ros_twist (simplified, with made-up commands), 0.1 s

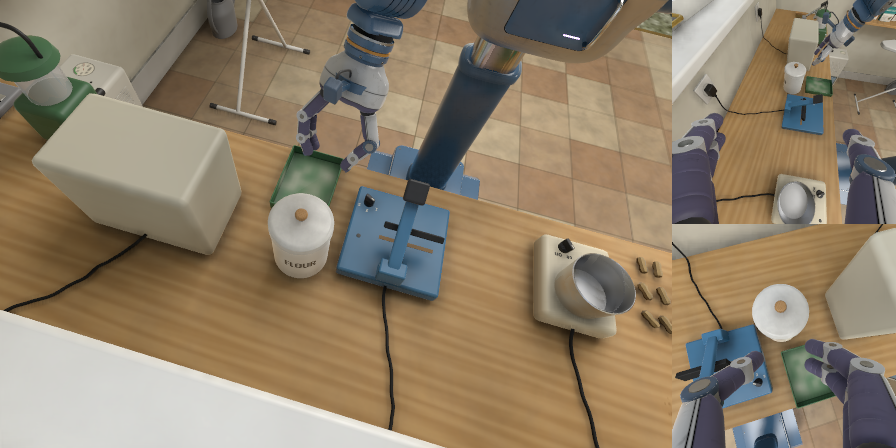R 537 -316 228, 39 -13 -91, -24 -97 4, 45, tips 0 -31 145, 12 31 147, -12 31 147. L 627 103 403, 7 -74 -67, -99 -12 2, 126, tips 0 75 145, 12 -74 147, -12 -74 147. Camera 888 -252 667, -47 -5 -88, -26 96 9

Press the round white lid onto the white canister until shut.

finished: true
